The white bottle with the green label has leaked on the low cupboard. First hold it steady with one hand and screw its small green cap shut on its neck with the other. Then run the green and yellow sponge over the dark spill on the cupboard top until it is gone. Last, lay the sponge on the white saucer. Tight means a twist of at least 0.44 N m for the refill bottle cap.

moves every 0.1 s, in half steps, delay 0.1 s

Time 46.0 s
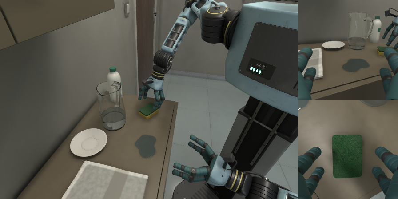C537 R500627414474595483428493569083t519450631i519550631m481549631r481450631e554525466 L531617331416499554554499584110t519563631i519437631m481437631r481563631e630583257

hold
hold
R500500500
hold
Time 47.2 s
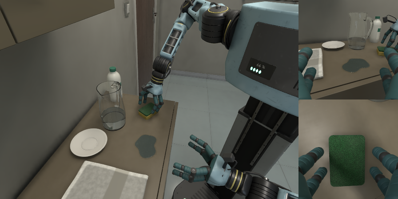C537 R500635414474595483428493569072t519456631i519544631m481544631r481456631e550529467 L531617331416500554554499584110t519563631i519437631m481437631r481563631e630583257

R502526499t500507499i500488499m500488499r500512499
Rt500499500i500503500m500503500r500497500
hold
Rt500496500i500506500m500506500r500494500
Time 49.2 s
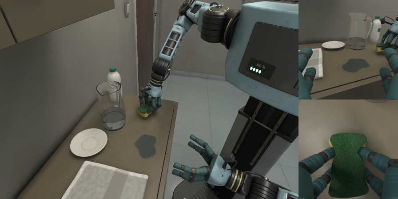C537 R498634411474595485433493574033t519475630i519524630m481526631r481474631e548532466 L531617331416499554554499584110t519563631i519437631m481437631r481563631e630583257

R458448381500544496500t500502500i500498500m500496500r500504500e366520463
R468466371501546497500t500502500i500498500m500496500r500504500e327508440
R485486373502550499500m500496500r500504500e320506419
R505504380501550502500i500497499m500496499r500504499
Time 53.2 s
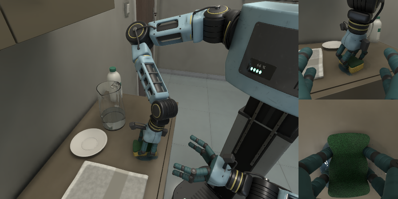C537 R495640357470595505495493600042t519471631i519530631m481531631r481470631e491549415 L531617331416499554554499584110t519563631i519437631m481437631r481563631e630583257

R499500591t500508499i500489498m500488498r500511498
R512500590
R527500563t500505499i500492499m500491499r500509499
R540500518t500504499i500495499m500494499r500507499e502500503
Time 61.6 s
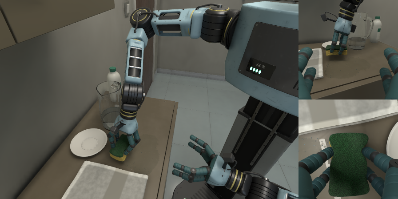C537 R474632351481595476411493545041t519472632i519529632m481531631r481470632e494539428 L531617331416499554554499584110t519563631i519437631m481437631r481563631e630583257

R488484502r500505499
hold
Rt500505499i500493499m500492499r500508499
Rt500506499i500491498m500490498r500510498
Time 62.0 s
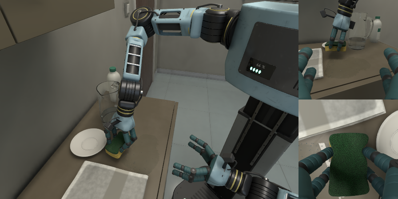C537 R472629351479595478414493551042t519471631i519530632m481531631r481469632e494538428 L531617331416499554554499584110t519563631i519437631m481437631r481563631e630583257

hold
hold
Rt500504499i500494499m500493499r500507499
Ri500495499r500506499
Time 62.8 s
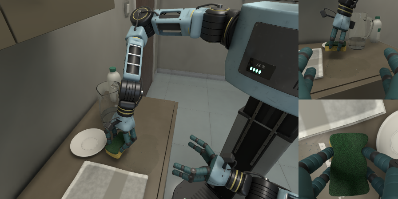C537 R472629351478595478414492551041t519472631i519529632m481531632r481470632e494538428 L531617331416499554554499584110t519563631i519437631m481437631r481563631e630583257

Rm500494499
hold
hold
R491494505500506500500r500505499
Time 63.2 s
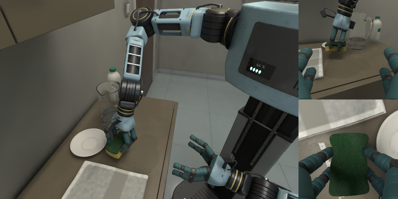C537 R472629351478595478414492551042t519472631i519530631m481531632r481469632e494538428 L531617331416499554554499584110t519563631i519437631m481437631r481563631e630583257

R477490508502512499500
R450480517501526497500r500506499
R426472524502536496500
R406470528502546499500i500494499m500493499r500507499
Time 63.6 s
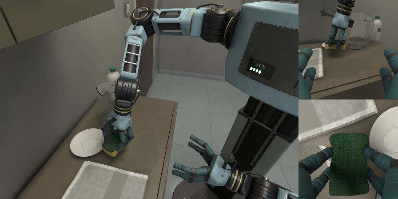C537 R467628353478595480419493558042t519472631i519530631m481531632r481469632e494538429 L531617331416499554554499584110t519563631i519437631m481437631r481563631e630583257

R397474529502550499500t500504499
R398484526503552501500
R404494525501552502500
R416510523501554502500
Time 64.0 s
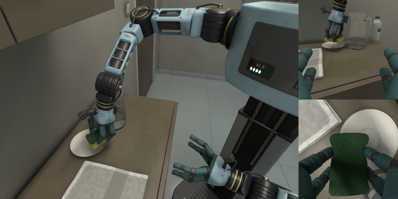C537 R451624357475596488437493577041t519472631i519530631m481531632r481469632e493537427 L531617331416499554554499584110t519563631i519437631m481437631r481563631e630583257

R427522521499552503500
R445534517500548504500
R463538512499542505500
R481540506499530505500
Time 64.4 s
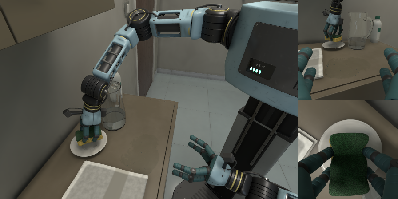C537 R439628361472596495461493592041t519472631i519530631m481531632r481469632e491539421 L531617331416500554554499584110t519563631i519437631m481437631r481563631e630583257

R492538502499520503500
R498536501
R502532499501504502500
R503522501
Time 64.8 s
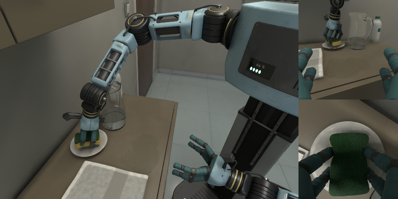C537 R437634361470595498472493596041t519472631i519530631m481531632r481469632e490542417 L531617331416500554554499584110t519563631i519437631m481437631r481563631e630583257

R503512501
hold
hold
hold
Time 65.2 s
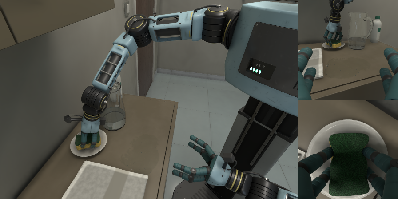C537 R437637361469595498472493596041t519472631i519530631m481531632r481469632e490543416 L531617331416499554554499584110t519563631i519437631m481437631r481563631e630583257

R503498501500502500500
Rt500499500i500498500m500497499r500502499
Rt500492500i500506500m500505500r500495500
R502496499500500500500t500487500i500511500m500510500r500490500
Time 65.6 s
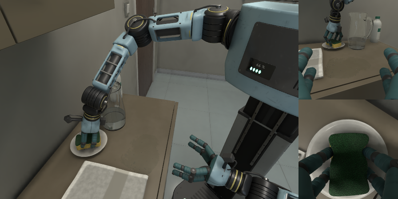C537 R437637361469595499473493596044t519470631i519531632m481532632r481468632e490543416 L531617331416499554554499584110t519563631i519437631m481437631r481563631e630583257

R502484499t500489499i500511499m500509499r500490499
R504464500t500491499i500509499m500507499r500492499
R509432500t500497500i500504499m500504499r500496499
R514406501i500501500m500501500r500499500
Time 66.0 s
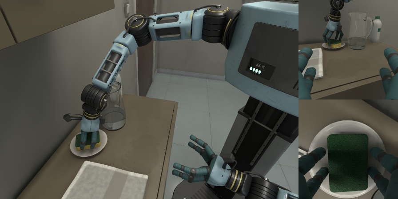C537 R437634361469595499473493596069t519457631i519542631m481542631r481458631e490542417 L531617331416499554554499584110t519563631i519437631m481437631r481563631e630583257

R517396502r500501500
R520402502t500501500e508460534
R517422502e507470524 Le498500501
R512446500
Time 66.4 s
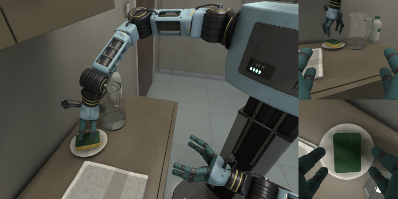C537 R440619361469595498473493596069t519457631i519543631m481543631r481457631e492537423 L531617331416499554554499584110t519563631i519437631m481437631r481563631e630583257

R509468500
hold
hold
hold
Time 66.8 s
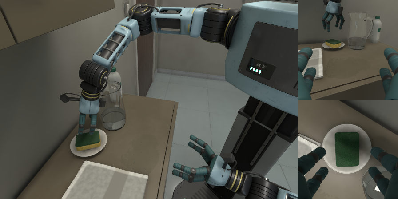C537 R441614362469595499473493596068t519458631i519542631m481542631r481458631e492534425 L531617331416499554554499584110t519563631i519437631m481437631r481563631e630583257

hold
hold
hold
hold
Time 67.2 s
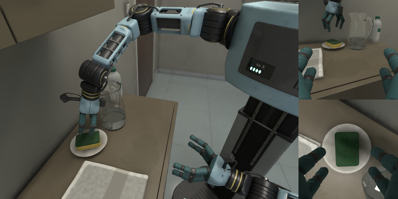C537 R441613362470595499473493596068t519458631i519542631m481542631r481458631e492534425 L531617331416499554554499584110t519563631i519437631m481437631r481563631e630583257

hold
hold
hold
hold
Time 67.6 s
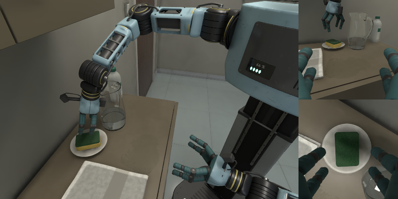C537 R441613362470595499473493596068t519458631i519542631m481542631r481458631e492534425 L531617331416499554554499584110t519563631i519437631m481437631r481563631e630583257

hold
hold
hold
hold
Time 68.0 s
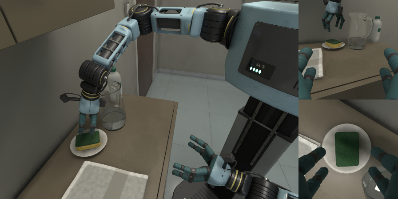C537 R441614362470595499473493596068t519458631i519542631m481542631r481458631e492534425 L531617331416499554554499584110t519563631i519437631m481437631r481563631e630583257

hold
hold
hold
hold
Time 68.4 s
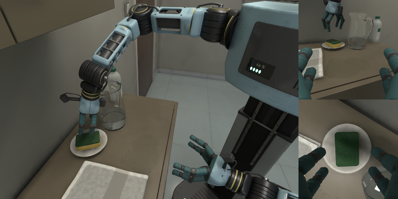C537 R441614362470595499473493596068t519458631i519542631m481542631r481458631e492534425 L531617331416499554554499584110t519563631i519437631m481437631r481563631e630583257

done
